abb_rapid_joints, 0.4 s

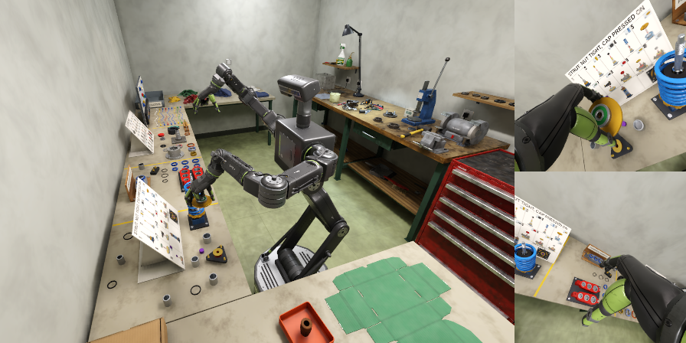R joints 143 69 -96 106 -88 102 -135, 400 -360 523, 0 0 -100, 98 -20 0, 96, tips 15 -13 123, 24 106 124, 6 106 125, -10 41 66, -22 39 60. L joints 95 29 -91 103 58 -81 76, 531 62 270, 0 1 -100, -100 2 0, 82, tips 15 2 126, 24 -95 127, 6 -94 125, -10 -43 56, -22 -42 51. Torso joints 461. Base. Camera 607 951 929, -30 -80 -51, -94 35 0
T_ROB_R: MoveAbsJ [143.2,69.4,-96.3,105.9,-87.6,101.7,-134.9], vmax, fine, tool0;
T_ROB_R: g_MoveTo 96.0;
T_ROB_R: Set_thumb [15.3,-12.6,122.9];
T_ROB_R: Set_index [24.2,105.9,124.0];
T_ROB_R: Set_middle [5.9,106.4,125.0];
T_ROB_R: Set_ring [-10.0,40.6,66.2];
T_ROB_R: Set_little [-21.6,38.7,59.7];
T_ROB_L: MoveAbsJ [94.5,28.8,-90.6,103.4,58.1,-81.2,76.1], vmax, fine, tool0;
T_ROB_L: g_MoveTo 81.6;
T_ROB_L: Set_thumb [15.2,1.8,125.8];
T_ROB_L: Set_index [23.8,-95.5,127.4];
T_ROB_L: Set_middle [6.2,-94.1,125.2];
T_ROB_L: Set_ring [-10.0,-42.6,55.9];
T_ROB_L: Set_little [-21.8,-41.5,50.8];
Set_torso [460.8];
Set_base [0.0,0.0,0.0];

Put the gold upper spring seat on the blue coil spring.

T_ROB_R: MoveAbsJ [143.2,69.6,-96.3,106.2,-87.6,101.7,-134.7], vmax, fine, tool0;
T_ROB_R: Set_thumb [15.3,-12.5,122.6];
T_ROB_R: Set_index [24.1,105.5,123.6];
T_ROB_R: Set_middle [5.8,106.3,124.7];
T_ROB_R: Set_ring [-10.1,40.8,65.8];
T_ROB_R: Set_little [-21.3,38.8,59.8];
T_ROB_L: MoveAbsJ [99.8,14.1,-86.9,90.5,63.3,-86.3,75.5], vmax, fine, tool0;
T_ROB_L: g_MoveTo 66.9;
T_ROB_L: Set_thumb [16.2,-36.9,124.8];
T_ROB_L: Set_index [22.6,-81.3,129.8];
T_ROB_L: Set_middle [6.1,-71.1,122.2];
T_ROB_L: Set_ring [-10.1,-42.9,55.8];
T_ROB_L: Set_little [-21.1,-40.7,51.6];
Set_torso [462.2];
Set_base [0.0,-0.1,0.0];
